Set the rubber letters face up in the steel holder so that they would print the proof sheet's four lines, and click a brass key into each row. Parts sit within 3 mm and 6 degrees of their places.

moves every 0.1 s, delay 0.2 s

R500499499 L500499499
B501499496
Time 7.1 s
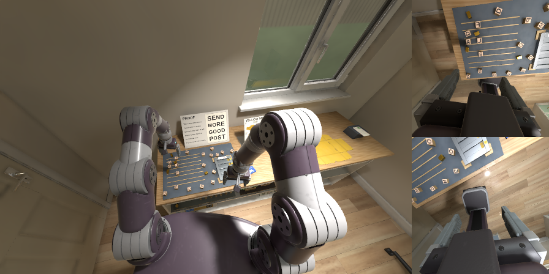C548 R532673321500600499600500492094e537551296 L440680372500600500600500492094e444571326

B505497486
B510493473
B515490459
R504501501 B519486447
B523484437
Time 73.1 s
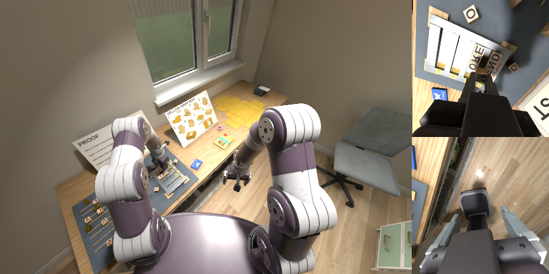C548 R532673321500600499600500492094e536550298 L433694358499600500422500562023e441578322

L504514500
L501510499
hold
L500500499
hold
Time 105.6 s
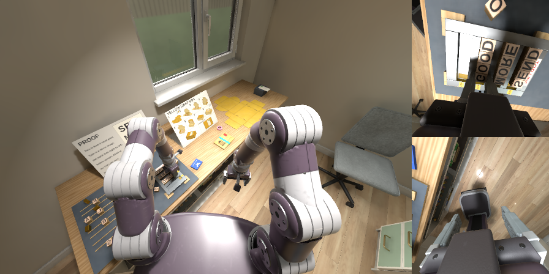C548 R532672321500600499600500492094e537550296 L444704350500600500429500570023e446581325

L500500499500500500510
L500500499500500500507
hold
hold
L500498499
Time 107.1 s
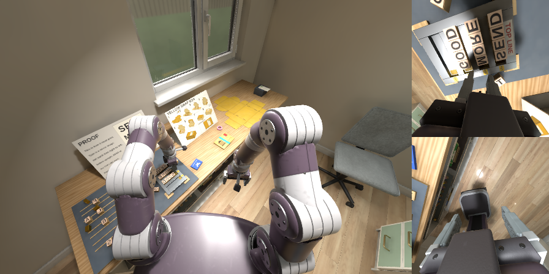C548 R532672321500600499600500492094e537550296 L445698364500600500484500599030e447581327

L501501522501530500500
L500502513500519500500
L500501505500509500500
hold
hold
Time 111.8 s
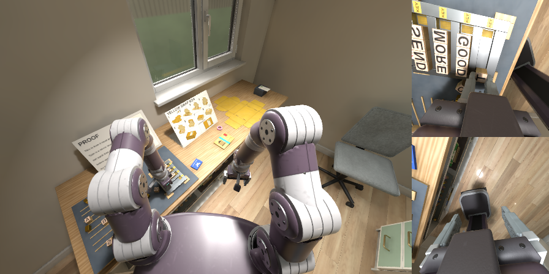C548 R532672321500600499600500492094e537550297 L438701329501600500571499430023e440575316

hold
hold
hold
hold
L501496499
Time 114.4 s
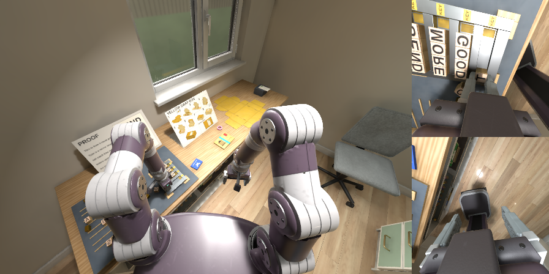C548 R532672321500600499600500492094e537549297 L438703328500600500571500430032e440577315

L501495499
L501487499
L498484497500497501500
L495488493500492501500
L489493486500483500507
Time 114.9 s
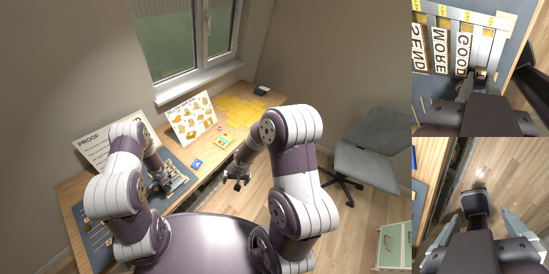C548 R532672321500600499600500492094e537550297 L438699328500600500572500431030e440573313

L481495478500472500500
Re500500501 L473496472499462500500e478496479
R500499499 L466496470499455500500e473497475
Re500500501 L461496470500451500500e473498470
L458497470500449500500e471499471
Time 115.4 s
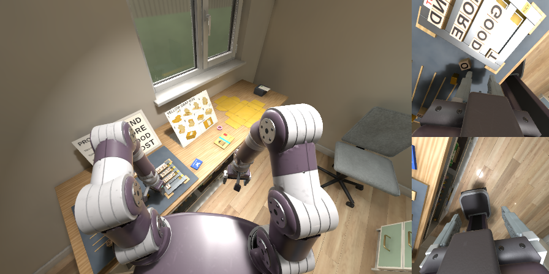C548 R532672321500600499600500492094e537549297 L426696317500600500598500479037e431570305

L457497468500449501500e469499473
L458498463499450501500e468499474
L461499457499449501500e470500471
L464500454499449500500e473501467
L470500452499449500500e478501465
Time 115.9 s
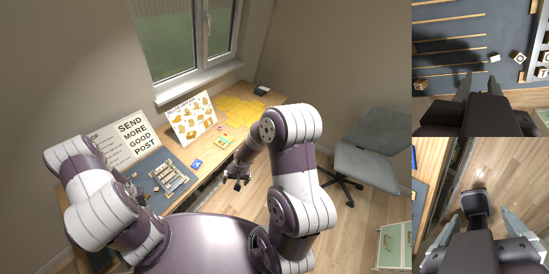C548 R532672321500600499600500492094e537549297 L405696299501600500576499564037e416570289

L475500451499449501500e481502465
Re500500501 L477501452499449501500e484502465
L474502456499449501500
L472503460499452501500
L473504465499457500500
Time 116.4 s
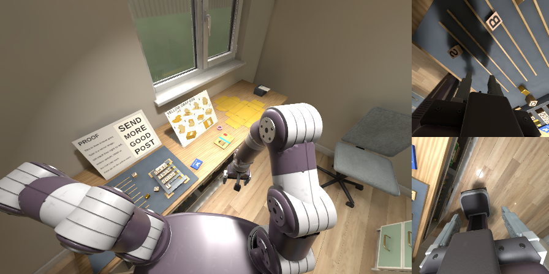C548 R532672321500600499600500492094e537549298 L389696273501600501486499599037e406571271

L478504472499466500500
L485503481499477501500
L492502489499487501500
hold
hold
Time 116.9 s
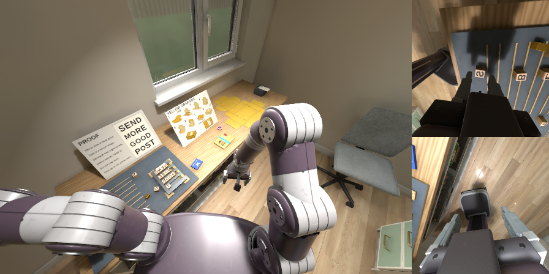C548 R533672321500600499600500492094e537549298 L381698263500600501444500583037e400574262

hold
hold
L500506500
L500512501500501500500
L501515501
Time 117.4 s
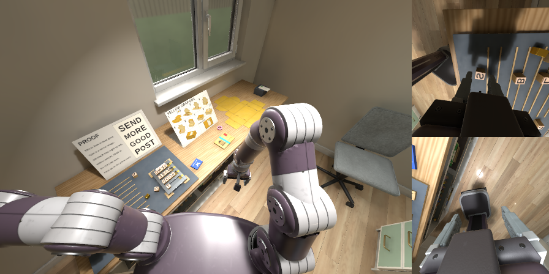C548 R532672321500600499600500492094e537549298 L380699263500600500444500583037e399575262

L501514500
L502509499
L501504499500500500474
hold
hold
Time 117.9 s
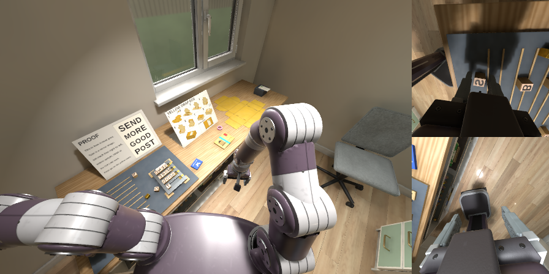C548 R533672321500600499600500492094e537549298 L380705263501600500444500583024e397580262

hold
L501497500
L501487500
L502476501500501501500
L505471504500505500500
L510474509500512500500
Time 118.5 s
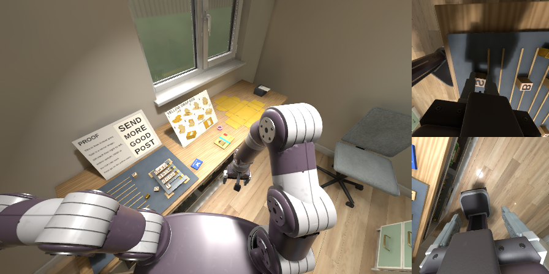C548 R533672321500600499600500492094e537549298 L380701263500600500445500583023e399576262

L518482519500522500500
L525491528500533500500
L529495537500542499500
L530496544500548499500
Re500500501 L529497549501550499500e520497535
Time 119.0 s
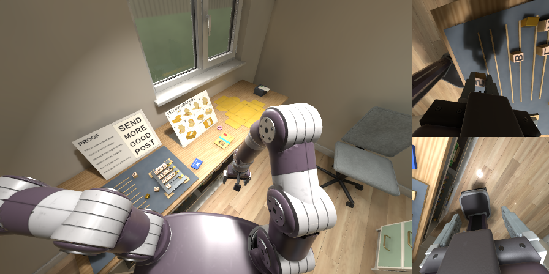C548 R533672321500600499600500492094e537549298 L388693272499600499480500598023e407568271

L530498552501551499500
L534498552501551499500
L539499550501551499500
L544500545501551499500
L548500540501551499500
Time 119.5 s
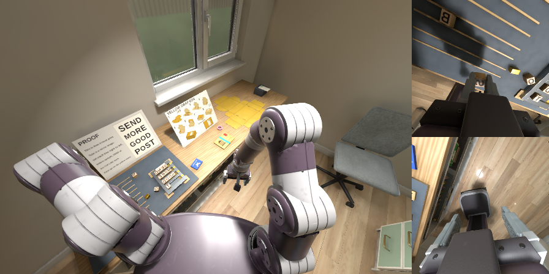C548 R533672321500600499600500492094e537549298 L404692298499600499564501577023e419567290

L551500534501551498500
L550501531501551498500
L546502533501551499500
Re500500501 L542503538501550499500e531508518
L537504538500546499500
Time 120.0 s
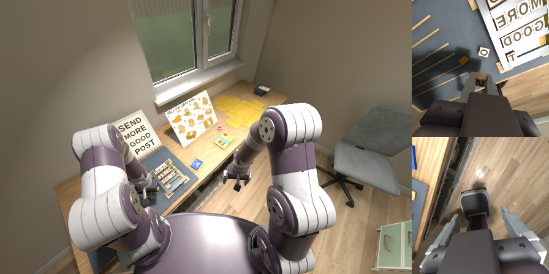C548 R532672321500600499600500492094e536549298 L428692318499600499600501496023e436567303

L531504533500540498500
L523503524501529498500
L514504515501518499500
L507510507
L503515501500503500500
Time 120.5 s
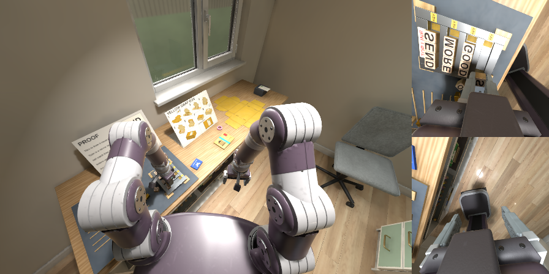C548 R532672321500600499600500492094e536549297 L444694334500600500574500433023e446572310

L500511500
hold
hold
hold
hold
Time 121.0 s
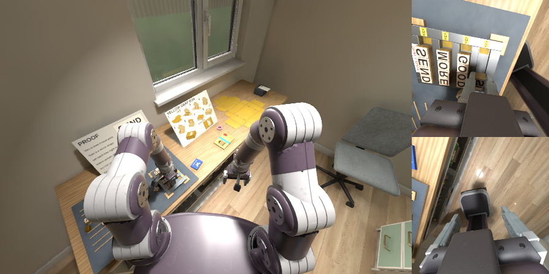C548 R532672321500600499600500492094e536549298 L445699335500600500571500430023e446575313

L500501499500499500500
L500503499
L500504498
L499505498501500500500
L499505498
L499505498
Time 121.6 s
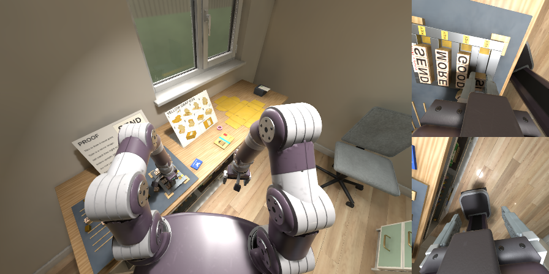C548 R532672321500600499600500492094e536549298 L444701335500600500572500430023e446577314

L500504498
L500504498
hold
hold
L500499498500500500510
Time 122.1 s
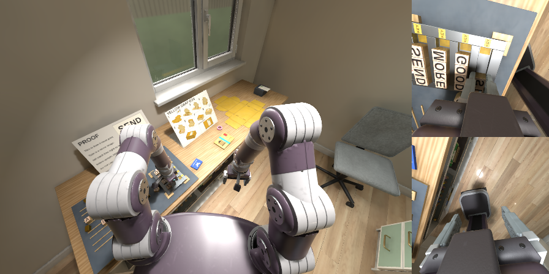C548 R532672321500600499600500492094e536549297 L444703334500600501572500430023e446579314

L500499498499500500507
hold
L500499500500500500500
hold
L500491500
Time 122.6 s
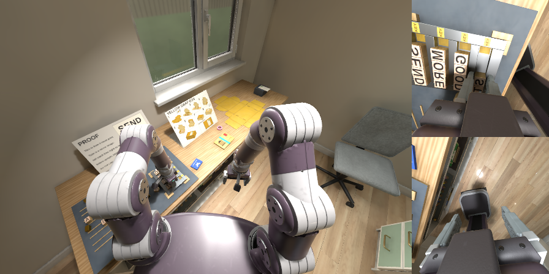C548 R532672321500600499600500492094e536549298 L444703334500600500572500430030e446579315

L500483499500499500500
L496485497500494500500
L490492494500488500500
L478497489500475500500
L467498486500463500500
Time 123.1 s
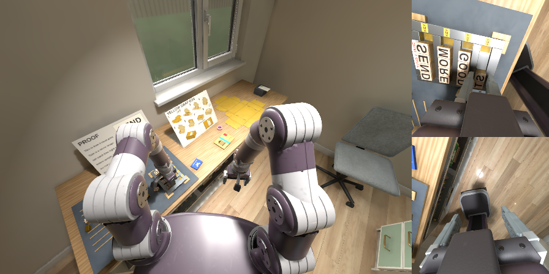C548 R532672321500600499600500492094e536549298 L443698334500600500575500434030e444574312

L461499483500456500500
L461500483500456501500
L470501486500466501500
L481502491499478501500
L491501495499489501500
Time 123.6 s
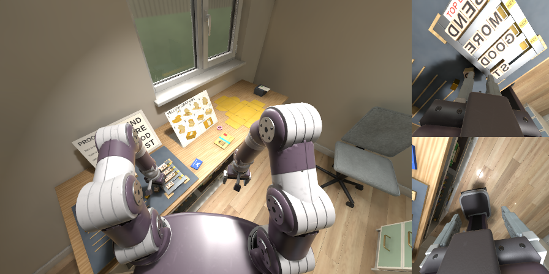C548 R532672321500600499600500492094e537549298 L426698327500600501600500496030e432574308

hold
hold
hold
L500506498500501500500
L500512498500502500500
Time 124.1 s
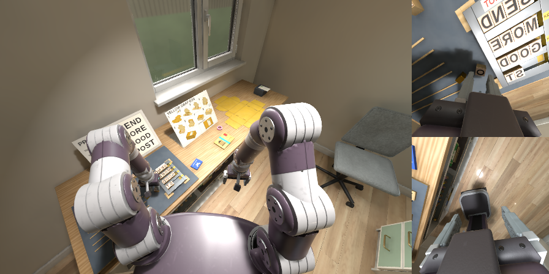C548 R532672321500600499600500492094e537549298 L422699325500600500600500510030e430574307

L500515499
L500514499
L501509499501500500500
L501504499501500500481
hold
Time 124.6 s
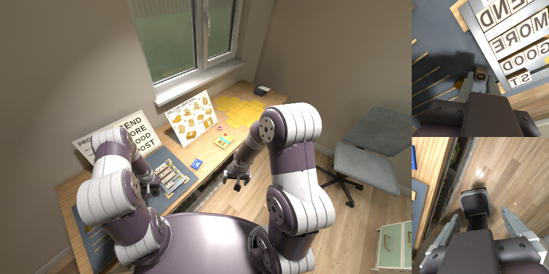C548 R532672321500600499600500492094e537549298 L422705325500600499600500508030e428580310

hold
hold
L500497499
L500487499
L501476499500499500500
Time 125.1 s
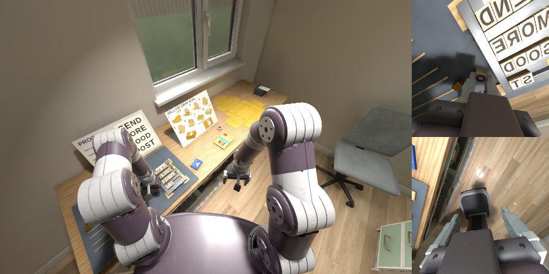C548 R532672321500600499600500492094e537549298 L422705325500600500600500508023e428580310

L503472500500495500500
L506475501500488500500
L510485504500477500500
Re500500501 L514493508499466500500e512497499
L518497510500457500500
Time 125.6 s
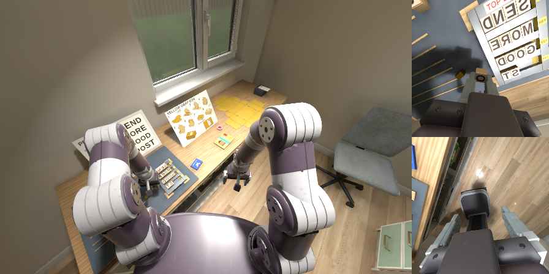C548 R532672321500600499600500492094e536549298 L424694326500600501597500526023e432571306

L521498510500451500500
L522498510500448500500
L522499511501447500500
L522499511501447500500
L522500511501447500500
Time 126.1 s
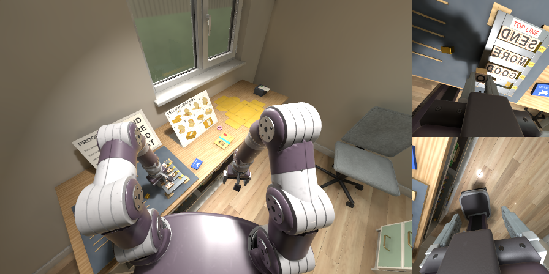C548 R532672321500600499600500492094e536549298 L434694332499600500542501591023e440571308

L522500511500447500500
L522500511500448500500
L520501510501453500500
L517501508501459500500
L512501505501470500500
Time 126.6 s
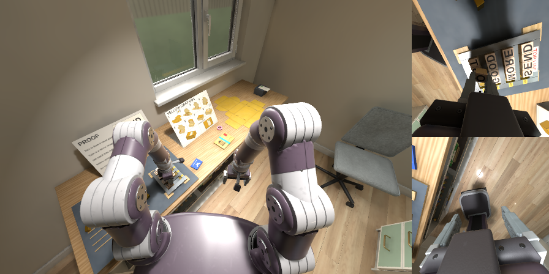C548 R532672321500600499600500492094e536549298 L445694338499600499453500588023e447572311

L507502503500482500500
L503509501500492500500
L501514500
L500510499
L500503499
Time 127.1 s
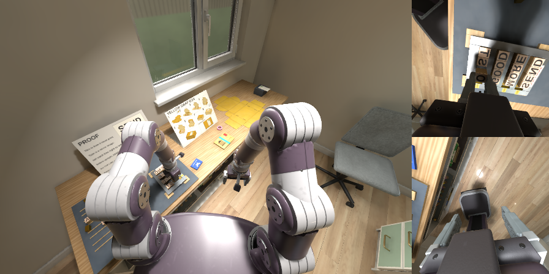C548 R532672321500600499600500492094e536549298 L449698340500600499429500570023e450576314

hold
hold
hold
L500500499
L500502499
L499504499
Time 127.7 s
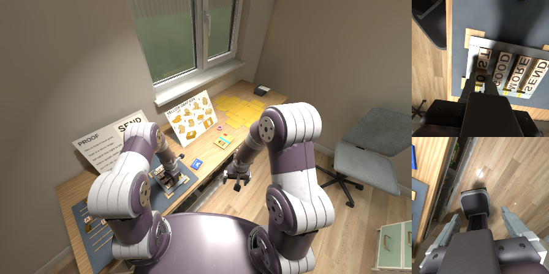C548 R532672321500600499600500492094e536549298 L449699339500600500429500570023e450577315

L499504499
L499505498
L499506498
L499507498
L500504499
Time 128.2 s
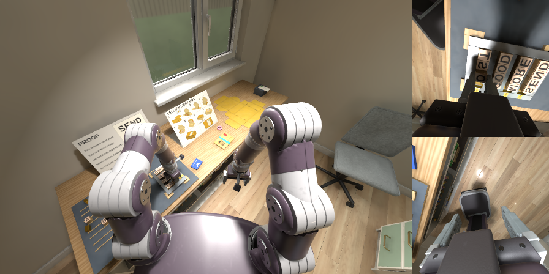C548 R532672321500600499600500492094e536549298 L448701339500600500429500570023e449579316

L500502498
hold
hold
hold
L500500499500500499510
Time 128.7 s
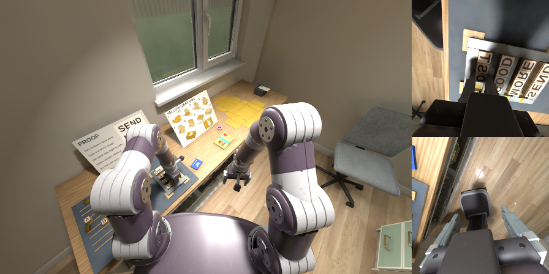C548 R532672321500600499600500492094e536549298 L448703339500600500429500570023e449580316

L500500499500500499507
hold
hold
L500497499
L500490499
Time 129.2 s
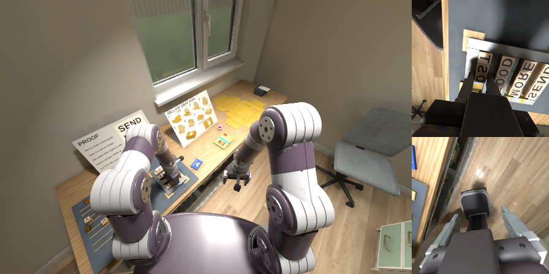C548 R532672321500600499600500492094e536549298 L448703339500600500429501570030e449580316

L499484500
L494485500500504500500
L486490502500510500507
L471493504500521500500
L458495507500530500500
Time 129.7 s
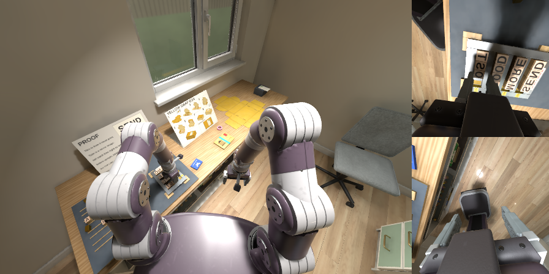C548 R532672321500600499600500492094e536549298 L445698339500600500434500575037e447576314

L446496509500538500500
L438497510500543500500
L435498510500546500500
L435499510501547501500
L435500510501547501500
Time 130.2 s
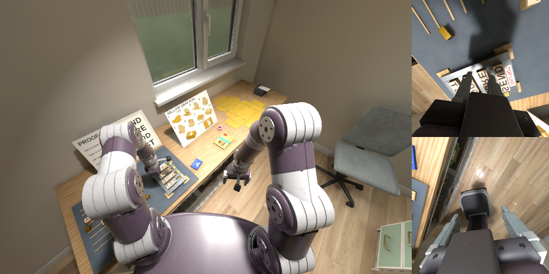C548 R532672321500600499600500492094e537549298 L418696344501600499496501600037e429578314

L435501510501546501500
L441502510500541501500
L449503508500536501500
L464504505500526501500
L478505503501516501500
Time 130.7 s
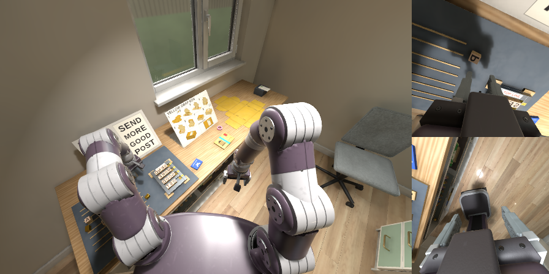C548 R533672321500600499600500492094e537549298 L386697349501600499567500575037e412586314

L490503502501508501500
L498500500
hold
hold
hold
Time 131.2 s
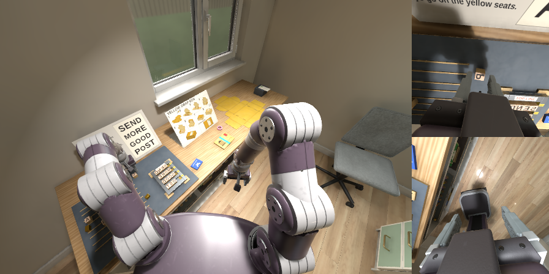C548 R533672321500600499600500492094e537549298 L380699350500600500577500563037e409590314

hold
L501505499
L501511499500501500500
L501514499
L501513499
L501509498
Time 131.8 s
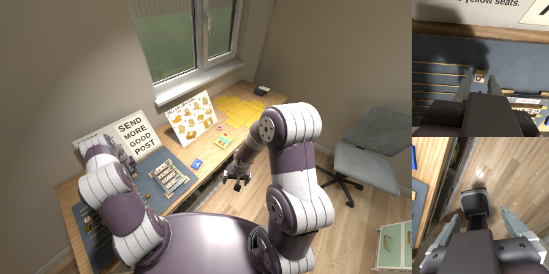C548 R533672321500600499600500492094e537549298 L380703350500600500578500563037e408593315

L501504499500500501474
hold
hold
hold
L500497499
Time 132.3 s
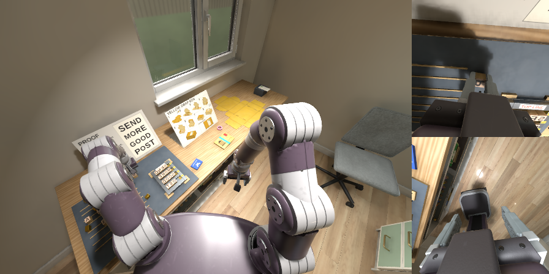C548 R533672321500600499600500492094e537549298 L380706350500600500578500563023e408595315

L500486499
L502475499
L508470498500504500500
L517472497500509499500
L532480496500518499500
L546489495500526500500
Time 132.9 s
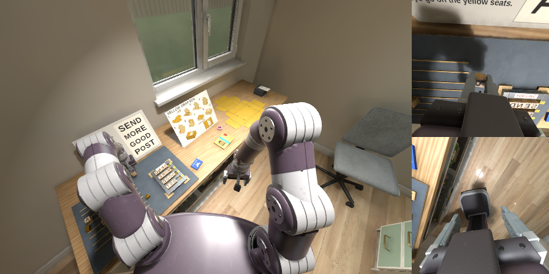C548 R533672321500600499600500492094e537549298 L383695350500600500581500558023e411585313

L559494493500533500500
L566496492500538499500
L570498491499540499500
L570499491499540499500
L570500492500540499500
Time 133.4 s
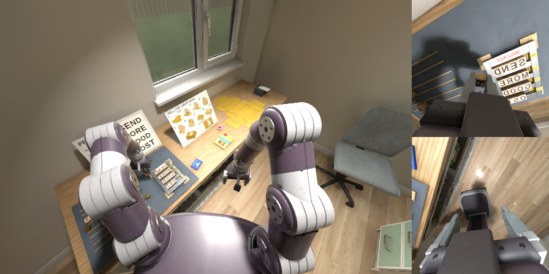C548 R532672321500600499600500492094e536549298 L413692347499600500600501503023e428575313

L569501492500540499500
L563503493500537499500
L555504493500531498500
L539505495500522498500
L524506497500514499500
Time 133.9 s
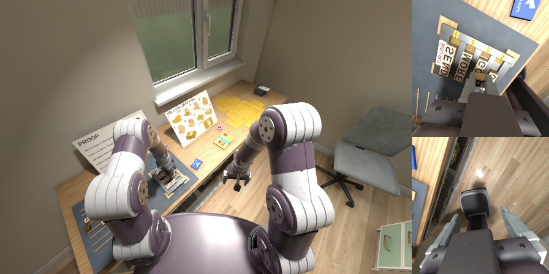C548 R532672321500600499600500492094e536549298 L446693344499600500580501440023e448573314

L512512498500507499500
L505515499
L501511499
hold
hold
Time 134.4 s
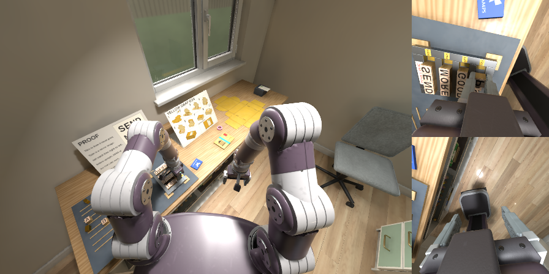C548 R532672321500600499600500492094e536549298 L453699343500600500572500430023e452577316

hold
L499500500500501500500
L499502500
L499504500
L500505499
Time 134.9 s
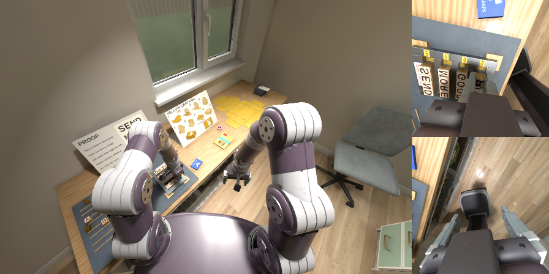C548 R532672321500600499600500492094e536549298 L452700343500600500571500430023e451578317

L499505499
L499504498
L499504498
L499505498
L499504498
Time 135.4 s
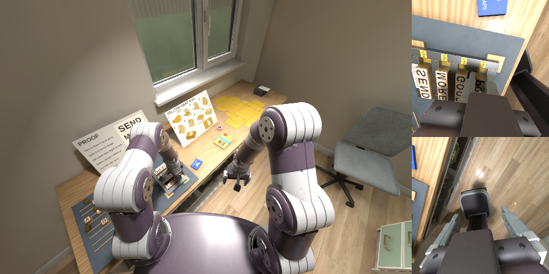C548 R532672321500600499600500492094e536549298 L452702343500600500571500430023e451580318

hold
hold
L500500499500500501510
L500500499500500501507
L500500499500500500500
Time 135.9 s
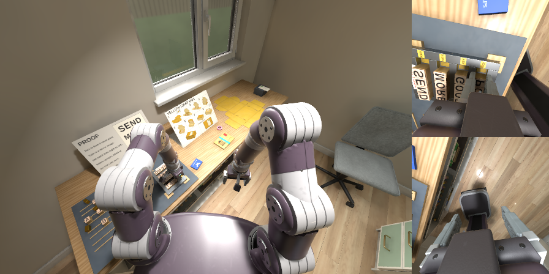C548 R532672321500600499600500492094e536549298 L452704342500600500571500430028e451581318

hold
L500498499
L500490499
L499482499e499486490
L495483496500496500500e496487489
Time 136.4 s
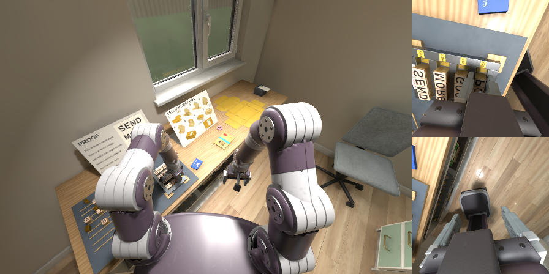C548 R532672321500600499600500492094e536549298 L452702342500600500571500430030e451580318

L488490491500490500500e491492492
L474494483500479500500e482493491
L461495475500469500500
L450496467500460500500
L442496463500454501500
